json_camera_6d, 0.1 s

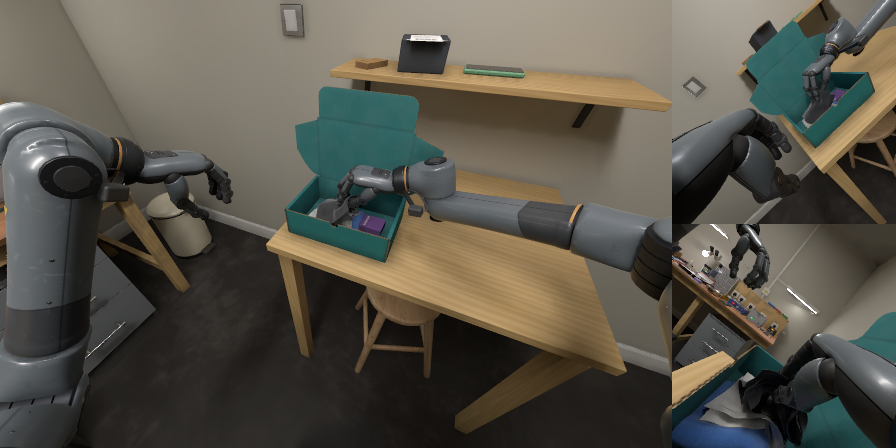R 22 -56 634, -53 49 70, -78 -59 -18, 0, tips 16 36 125, 24 52 125, 6 51 126, -13 48 121. L -230 -38 471, 12 61 78, -55 70 -46, 31, tips 17 -23 123, 26 -71 125, 6 -71 125, -15 -71 121. Base. Head 0 42. Camera 1254, 0 -74 -67
{"right": {"position": [0.022, -0.056, 0.634], "rotation": [-0.327, 0.640, -0.695, -0.784, -0.595, -0.180], "gripper": 0.000, "thumb": [0.016, 0.036, 0.125], "index": [0.024, 0.052, 0.125], "middle": [0.006, 0.051, 0.126], "ring": [-0.013, 0.048, 0.121]}, "left": {"position": [-0.230, -0.038, 0.471], "rotation": [0.826, 0.375, -0.421, -0.551, 0.696, -0.461], "gripper": 0.031, "thumb": [0.017, -0.023, 0.123], "index": [0.026, -0.071, 0.125], "middle": [0.006, -0.071, 0.125], "ring": [-0.015, -0.071, 0.121]}, "base": [0.000, 0.000, 0.000], "head": [0.000, 0.734]}

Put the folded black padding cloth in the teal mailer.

{"right": {"position": [0.029, -0.049, 0.635], "rotation": [-0.334, 0.639, -0.693, -0.809, -0.571, -0.136], "gripper": 0.000, "thumb": [0.021, 0.070, 0.109], "index": [0.023, 0.034, 0.117], "middle": [0.006, 0.039, 0.119], "ring": [-0.013, 0.048, 0.120]}, "left": {"position": [-0.230, -0.038, 0.471], "rotation": [0.826, 0.375, -0.420, -0.551, 0.696, -0.461], "gripper": 0.031, "thumb": [0.017, -0.023, 0.124], "index": [0.026, -0.071, 0.125], "middle": [0.006, -0.071, 0.125], "ring": [-0.015, -0.071, 0.121]}, "base": [0.000, 0.000, 0.000], "head": [-0.002, 0.733]}
